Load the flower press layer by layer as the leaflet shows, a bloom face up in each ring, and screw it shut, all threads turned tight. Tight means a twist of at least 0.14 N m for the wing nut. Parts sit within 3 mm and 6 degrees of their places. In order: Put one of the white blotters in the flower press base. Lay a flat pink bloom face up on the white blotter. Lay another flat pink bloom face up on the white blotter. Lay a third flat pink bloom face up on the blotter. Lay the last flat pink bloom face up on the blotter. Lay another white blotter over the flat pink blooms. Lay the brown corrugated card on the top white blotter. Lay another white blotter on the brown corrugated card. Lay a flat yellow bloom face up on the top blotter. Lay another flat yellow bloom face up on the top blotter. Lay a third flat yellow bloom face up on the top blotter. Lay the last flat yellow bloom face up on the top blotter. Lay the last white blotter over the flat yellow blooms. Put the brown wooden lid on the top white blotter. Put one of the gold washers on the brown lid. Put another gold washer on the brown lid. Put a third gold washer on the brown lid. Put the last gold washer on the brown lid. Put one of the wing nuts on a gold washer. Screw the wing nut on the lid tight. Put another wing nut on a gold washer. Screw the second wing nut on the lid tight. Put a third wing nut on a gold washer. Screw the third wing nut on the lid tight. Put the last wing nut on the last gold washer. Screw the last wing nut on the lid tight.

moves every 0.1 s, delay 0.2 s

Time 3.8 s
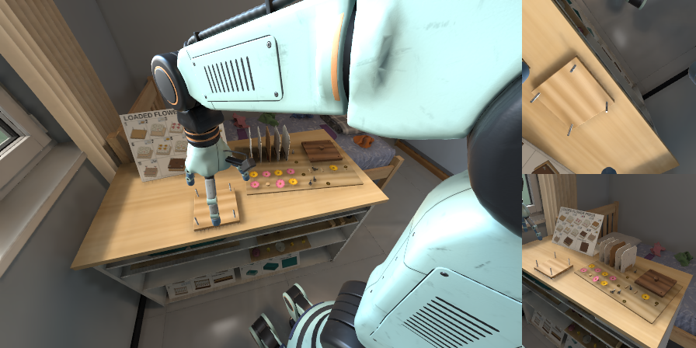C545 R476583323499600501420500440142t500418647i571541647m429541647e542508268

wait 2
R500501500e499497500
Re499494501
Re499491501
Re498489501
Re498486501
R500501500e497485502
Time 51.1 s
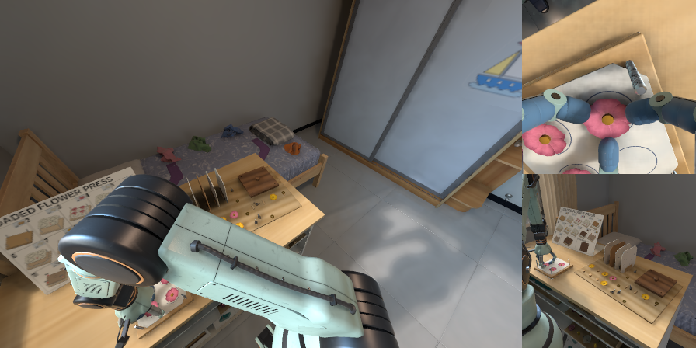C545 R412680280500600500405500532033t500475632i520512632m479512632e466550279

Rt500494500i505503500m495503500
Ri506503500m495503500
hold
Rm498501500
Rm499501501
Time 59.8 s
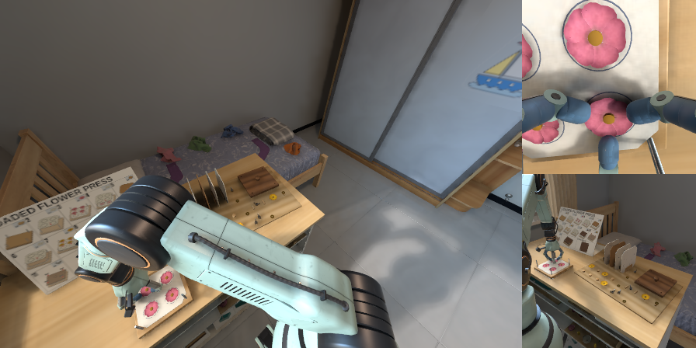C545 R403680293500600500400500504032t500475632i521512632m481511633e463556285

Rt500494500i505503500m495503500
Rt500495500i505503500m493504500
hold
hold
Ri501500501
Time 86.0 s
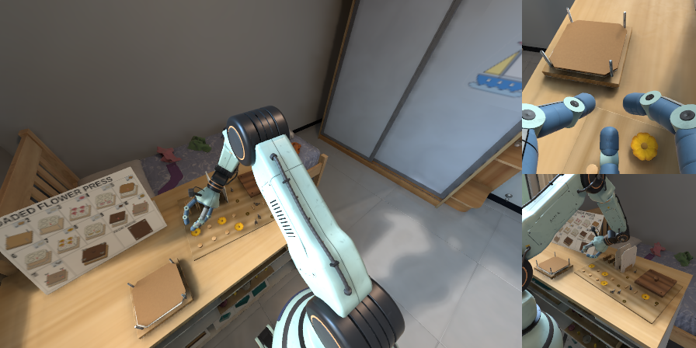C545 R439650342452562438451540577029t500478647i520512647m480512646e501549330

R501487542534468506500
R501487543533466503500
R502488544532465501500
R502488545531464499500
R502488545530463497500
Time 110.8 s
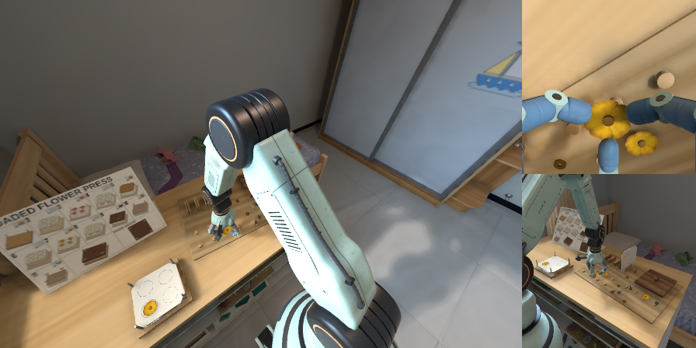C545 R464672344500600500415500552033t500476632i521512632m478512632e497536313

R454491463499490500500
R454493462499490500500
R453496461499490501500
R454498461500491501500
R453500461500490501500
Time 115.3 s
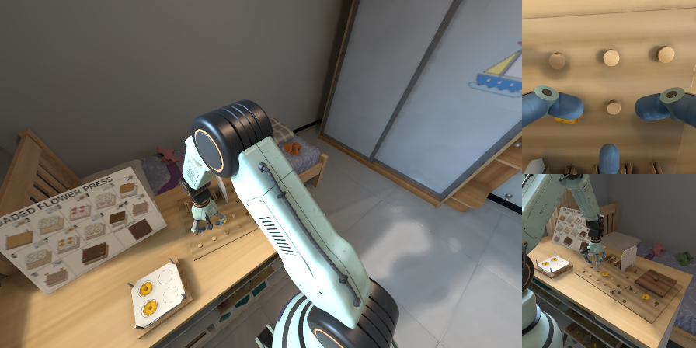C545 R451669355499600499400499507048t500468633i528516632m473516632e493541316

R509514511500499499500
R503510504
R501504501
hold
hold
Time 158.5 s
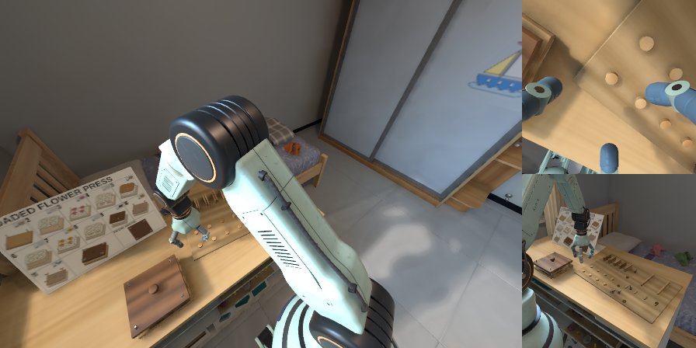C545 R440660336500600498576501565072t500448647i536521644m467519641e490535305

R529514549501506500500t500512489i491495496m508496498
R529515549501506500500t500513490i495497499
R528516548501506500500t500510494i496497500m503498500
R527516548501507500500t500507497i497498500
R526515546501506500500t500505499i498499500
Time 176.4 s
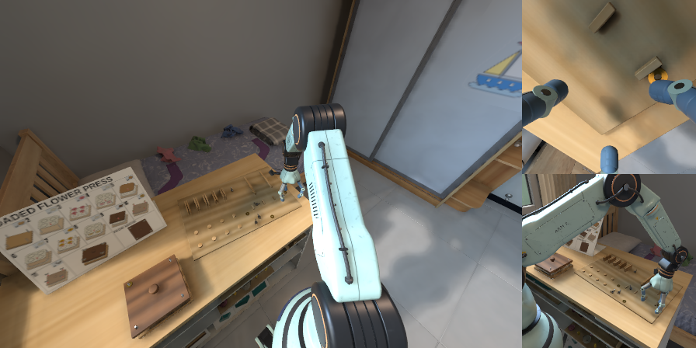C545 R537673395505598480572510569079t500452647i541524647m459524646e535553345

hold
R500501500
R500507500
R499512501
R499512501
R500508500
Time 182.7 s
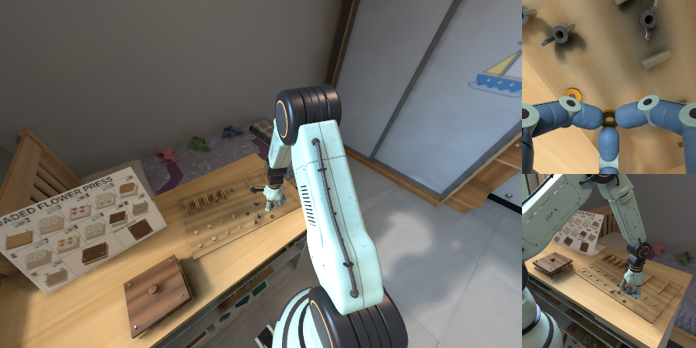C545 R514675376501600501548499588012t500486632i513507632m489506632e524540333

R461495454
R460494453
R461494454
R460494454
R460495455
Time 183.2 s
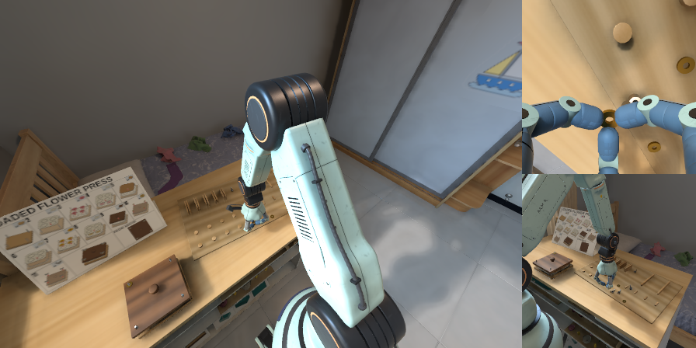C545 R492672351500600501548499588012t500486632i513507632m489506633e512532319

R460495454
R461495454
R460494453
R460494454
R459495454
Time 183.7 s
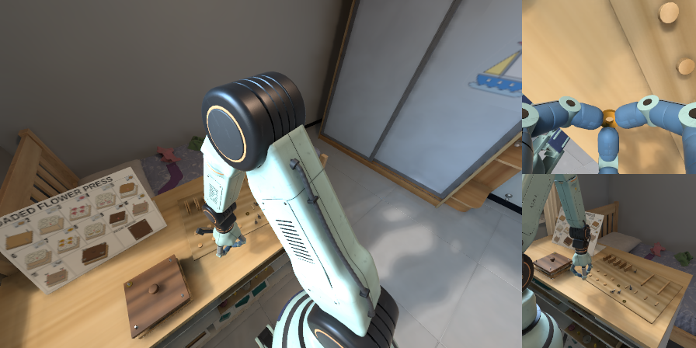C545 R470669325500600501548499588012t500486632i513507632m489506633e500528305

R460495454
R460495454
R462495456
R465496460
R473497469
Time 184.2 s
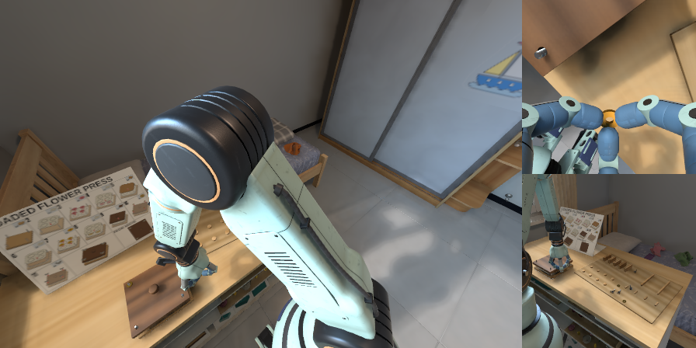C545 R449666299500600500548500588012t500486632i513507632m489506633e491528290

R481498480
R490499490
R497499497500500500500
hold
hold
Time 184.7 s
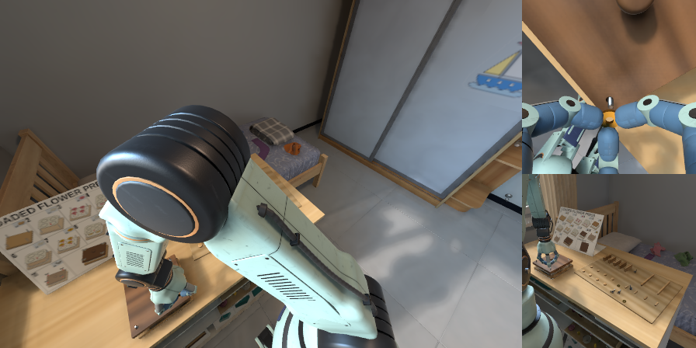C545 R438665287500600500548500588012t500486632i513507632m489506633e485529283

R501508501
R501514501
R501513501
R500509501
R500505500t500505498i489497494m510495493
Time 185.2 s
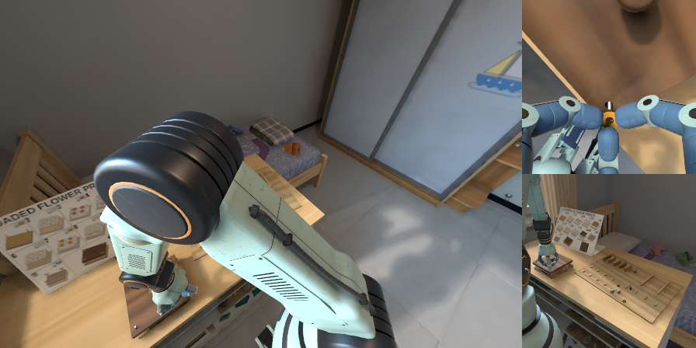C545 R438668287500600500548500588012t500486632i513507632m489506633e483531283

R500502500
hold
hold
R500505500
R500508500t500504498i492497495m508497495
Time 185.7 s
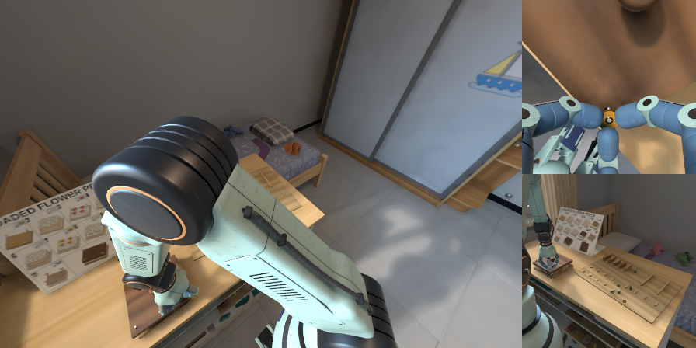C545 R439670287500600500548500588012t500486633i513507633m488506633e482533283

R500506500t500501499i497499498m503499498
Rt500499500i501501500m499501500
Rt500496500i503502500m497502500
Rt500494500i505503500m495503500
Rt500493500i506503500m493504500
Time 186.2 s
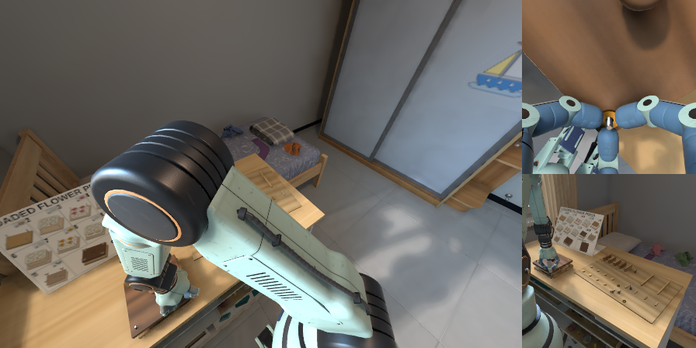C545 R438672287500600500548500588013t500485633i513507633m488506633e480534284

hold
Rt500498500
Rm499501500
hold
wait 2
R500488501
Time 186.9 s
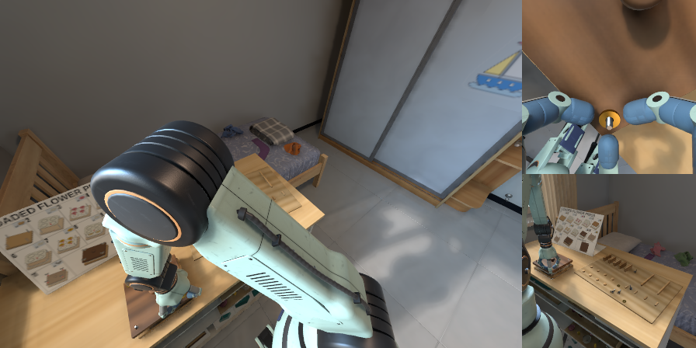C545 R439672287500600500548500588028t500478633i519511633m481511633e480534284

R502477505
R511478520500499500500
R521487537500497500500
R527497548500496500500
R529505551500496500500
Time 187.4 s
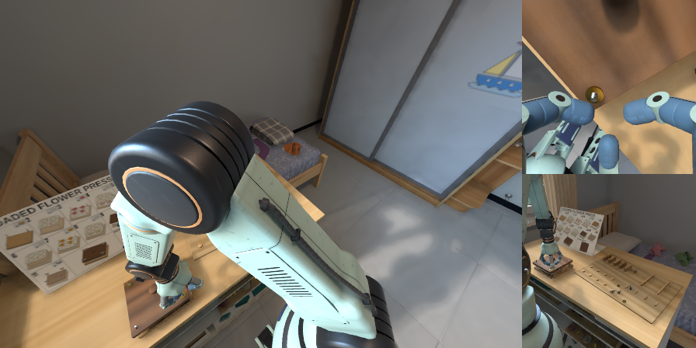C545 R442665294500600500547500588028t500478633i519511633m481511633e486529285

R530509553500496499500
R530509554500495499500
R529509553500495500500
R530510554501495500500
R530509554501495500500
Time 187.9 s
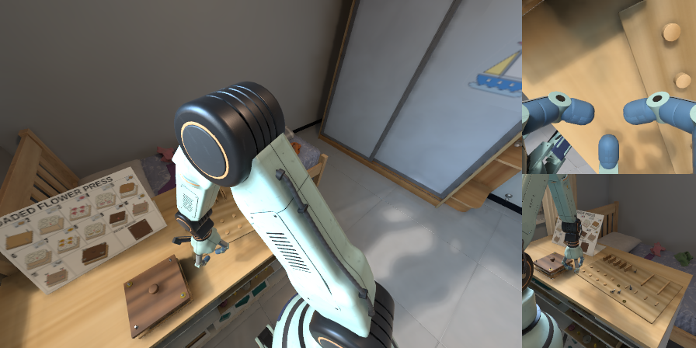C545 R458668323500600499539501592028t500478633i519511633m481511633e494529300

R530509554501495500500
R530510554501496499500
R530510553501496499500
R528509551501495500500
R526508546501496500500
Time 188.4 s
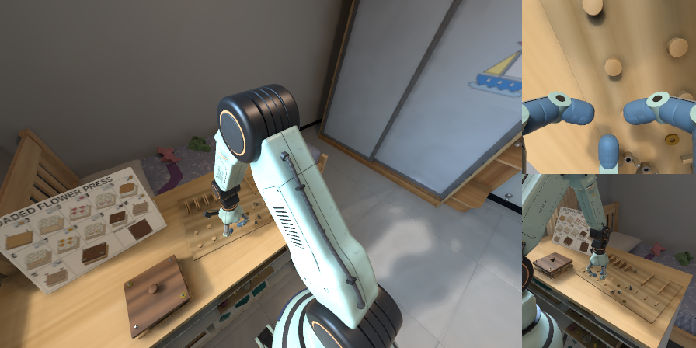C545 R475673352500600499531501595028t500478633i519511633m481511633e501535316

R520506536501497500500
R513504524
R506502512501499499500
hold
R500500500
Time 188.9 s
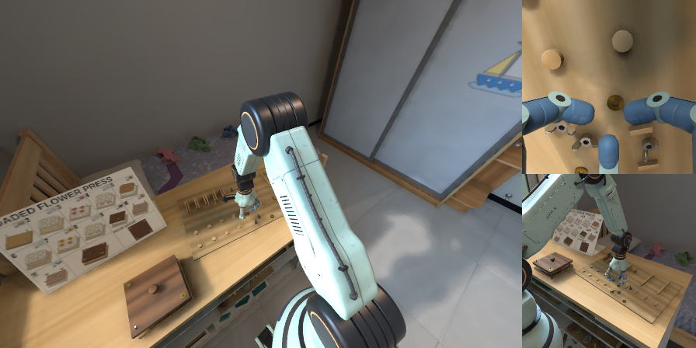C545 R486676372500600500526500597028t500478633i519511633m481511633e508542329

hold
R500502500
R499510501
R499518502
R499519502
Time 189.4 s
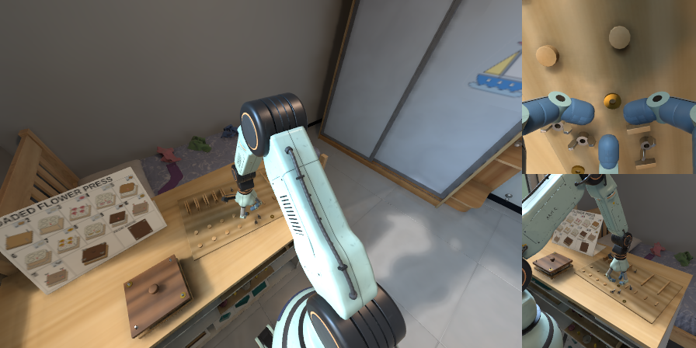C545 R486677373500600500525500597028t500478633i519511633m481511633e508543329

R500516501
R500510500
hold
Rt500505500i496498500m504498500
hold
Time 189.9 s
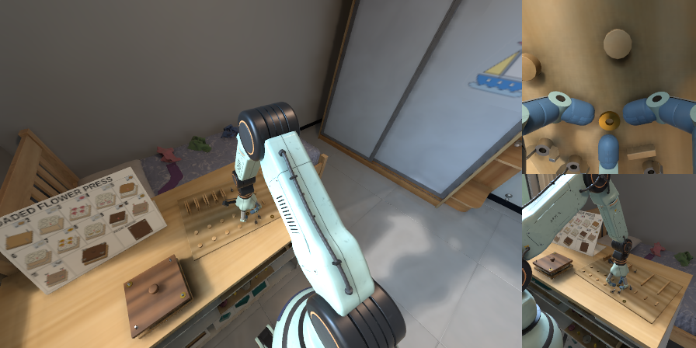C545 R486685373500600500525500597027t500478632i519511632m481510632e506548333

hold
Rt500503501i496498501m504498501
Rt500503501m504498501
Rt500503501i496498501
Rt500504500i496498500m504498500
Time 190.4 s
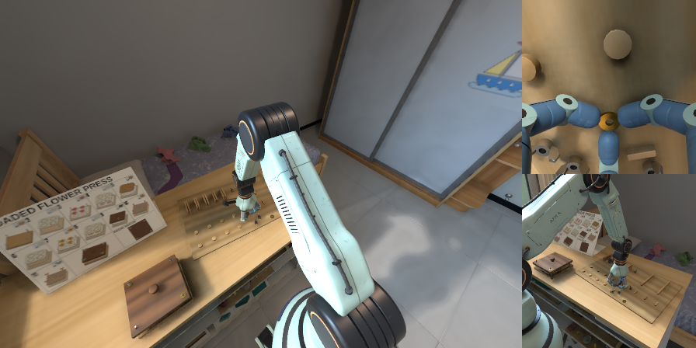C545 R485684373500600500525500597015t500485632i514508632m487507632e506548333

Rt500499500i499500500m501500500
Rt500502498i496498497m504498497
hold
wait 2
R498492497
R494483492
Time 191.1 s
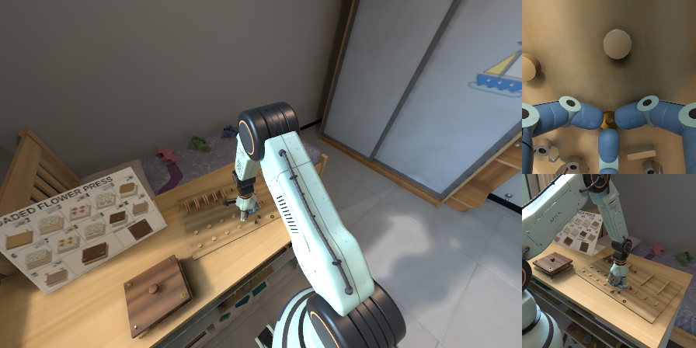C545 R486685373500600500525500597012t500486632i513507632m488507632e506548333

R484482478t500503498i496498497m505498497
R475488464i495497497m506497497
R469491456t500504498i494497496m506497496
R467491453i493496496m507496496
R467491453t500505497i493496495m508496495
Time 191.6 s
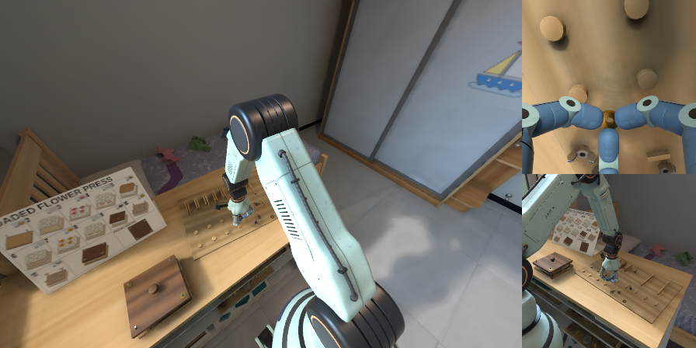C545 R477678362500600501525499597012t500486632i512507632m488506632e503542325

R467492453i492496495m509496494
R467492454t500506496
R466491453
R466491453
R466492452
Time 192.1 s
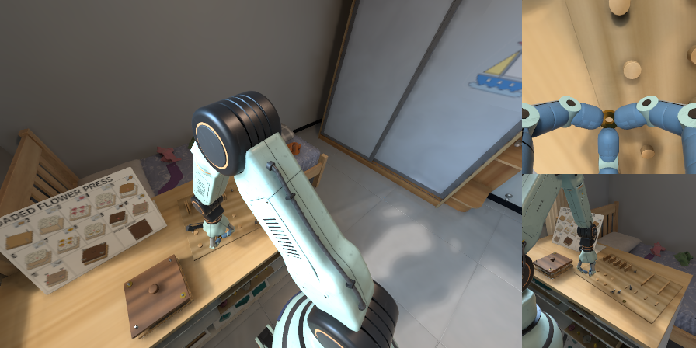C545 R459673335500600501525499597012t500486632i512507632m488506632e494536310

R466492452
R467492453
R467492454
R466492453
R467492453
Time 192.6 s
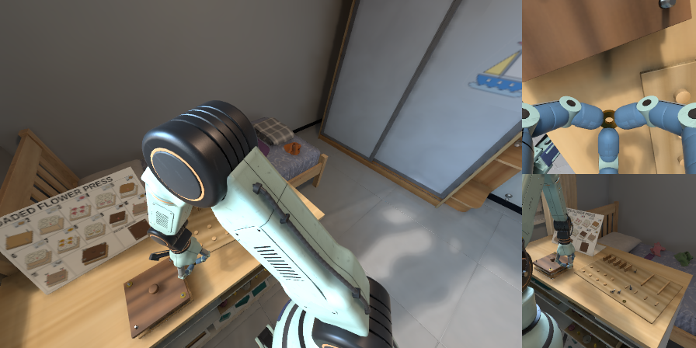C545 R440668309500600501525499597012t500486632i512507632m488506632e486533295

R466491453
R467492454
R467492454
R468492456
R472495461
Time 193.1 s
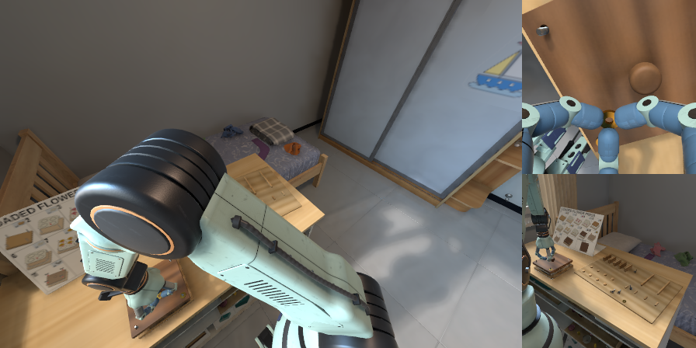C545 R422664282500600500525500597012t500486632i512507632m488506632e479535281

R481503473
R490510486
R496508495
R499503499
hold
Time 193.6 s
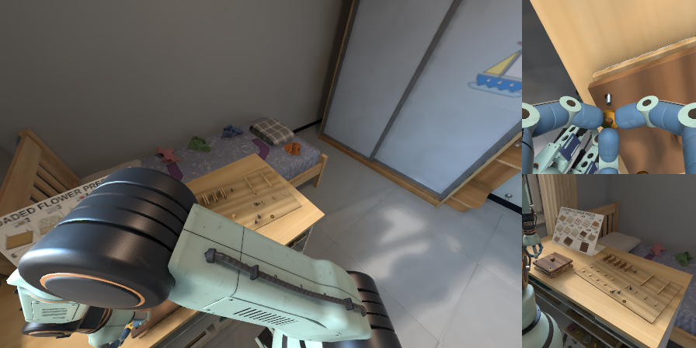C545 R411664267500600500525500597012t500486632i512507632m488506632e472540272

hold
R500507500
R500514500
R500514500
R500510500
hold
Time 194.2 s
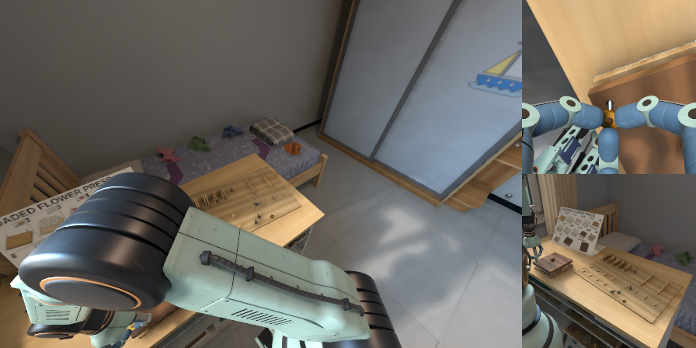C545 R411667267500600500525500597012t500486632i512507632m488506632e470542272

hold
hold
R500505500
R500509500t500504497i494496496m507496495
R500507500t500501499i498499499m502499499
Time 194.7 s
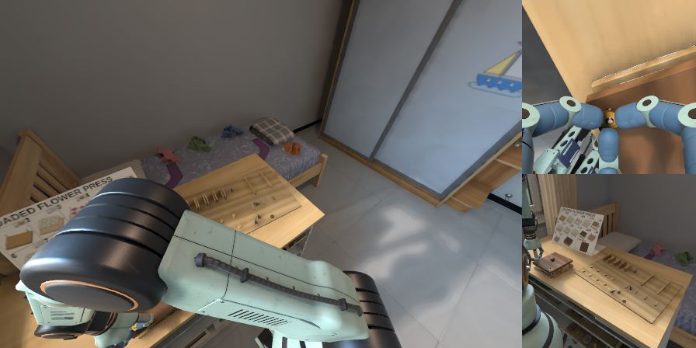C545 R411670267500600500525500597012t500486632i512507632m488507632e469544272

Rt500499500i501501500m499501500
Rt500497500i503502500m497502500
Rt500494500i505503500m495503500
Rt500493500i507504500m493504500
Ri506504501m493504501
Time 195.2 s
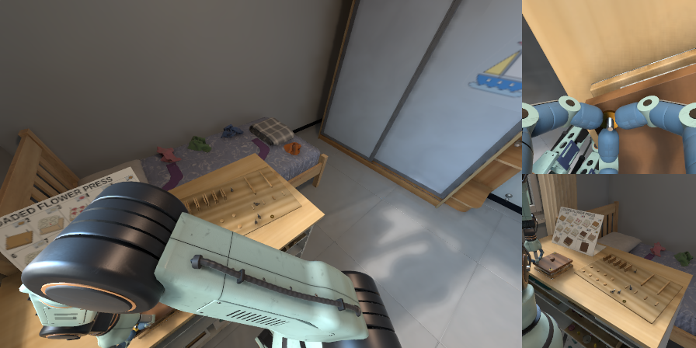C545 R411672267500600500525500597014t500485632i513508632m487507632e468545272

Rm496503501
Ri502501501
hold
R500500501
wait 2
R501490501
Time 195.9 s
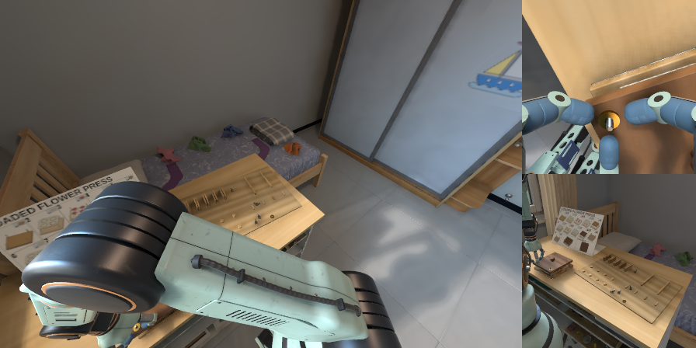C545 R411672267500600500525500597029t500478632i520511632m481511633e468545272

R505480505m500499500
R518481517i499500500
R531489530
R539493538m501500500
R541494540
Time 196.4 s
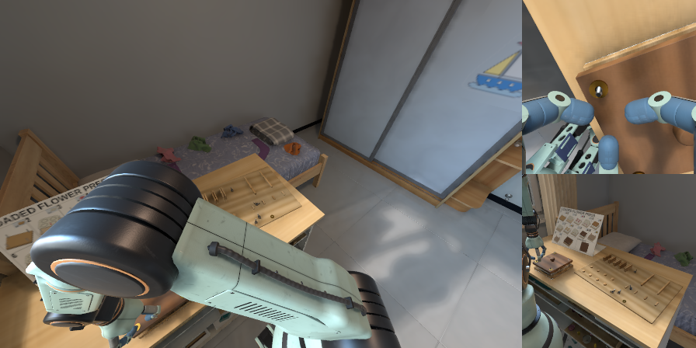C545 R416666273499600500525500597029t500478632i520512633m480511633e473540274

R541495540
R541496540
R542499541
R542501541
R542503540
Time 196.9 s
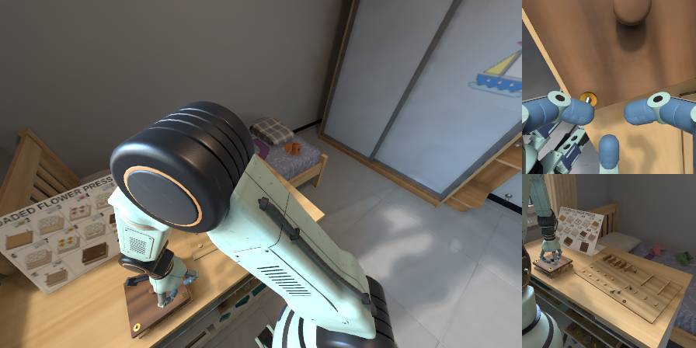C545 R439663295499600499525501597028t500478632i519511633m481511633e486530285

R541505540
R541507540
R541508541
R541508541
R541508541
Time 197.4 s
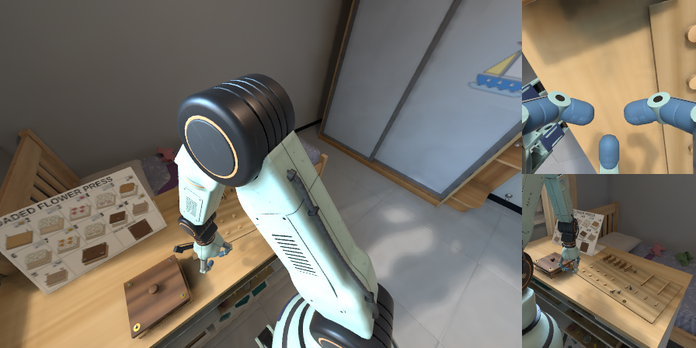C545 R464666320499600499525501597028t500478632i519511633m481511633e498527300

R541508541
R542509541
R541509541
R541508542
R541508541
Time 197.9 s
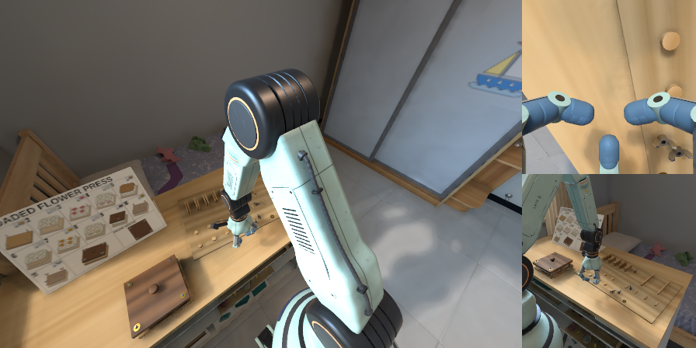C545 R485671340500600499525501597028t500478632i519511633m481511633e506528311

R541509541
R538509538
R534507534
R526505526
R518504518
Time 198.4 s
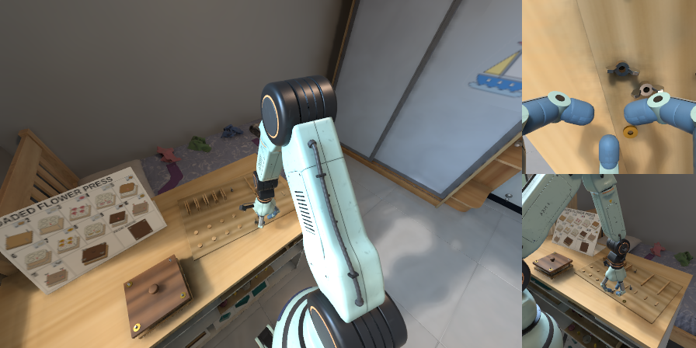C545 R507675362500600499525501597028t500478632i519511633m481511633e517534325

R509502509
R502501503500500500500
hold
R500500500
R500501500
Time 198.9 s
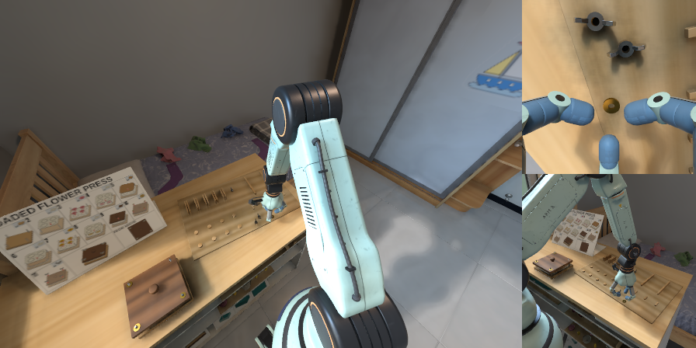C545 R514676369500600500525500597028t500478632i519511633m481511633e522537330

R502509502
R503518503
R503520502
R501517501
R500510500
hold
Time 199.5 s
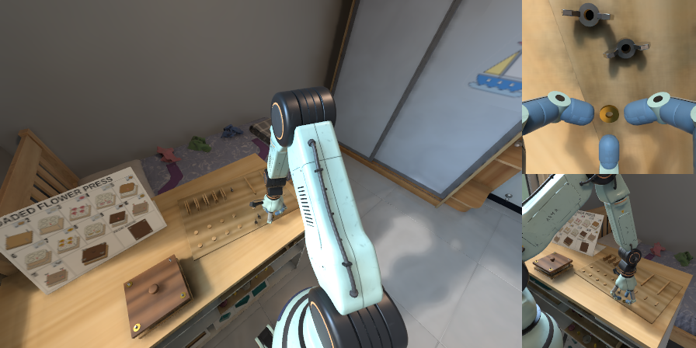C545 R515682369500600500525500597028t500478632i519511633m481511633e522541333

Rt500504501i497498501m504498501
hold
Rt500504500i496498500
Rt500504500i496497500m504498500
Rt500504500i496497500m504497500
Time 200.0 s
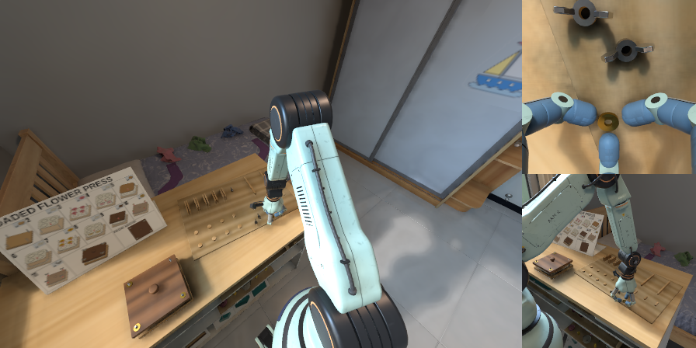C545 R515685370500600500525500597022t500481633i517510632m484509632e521543335

Ri496498500m504498500
Rt500504500i496498500m504498500
Rt500499500i499500500m501500500
Rt500502498i497498497m504498497
Ri496498497m504497497
